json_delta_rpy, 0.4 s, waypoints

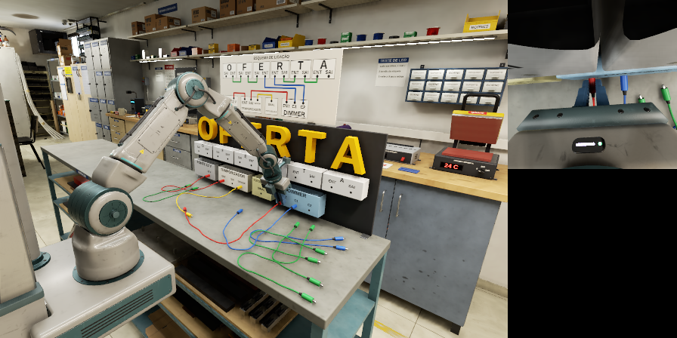R 690 -98 914, 45 -2 -89, -3 -100 0, 11. Base. Camera -177 -680 1363, 73 61 -29, 65 -76 2

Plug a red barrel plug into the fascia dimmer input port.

{"arm": {"position": {"x": -0.4, "y": -0.4, "z": 1.2}, "rotation": {"roll": 0.0, "pitch": 0.1, "yaw": -0.1}, "grip": 0.24}, "base": {"forward": -0.4, "left": 0.0, "turn_left": 0.0}}
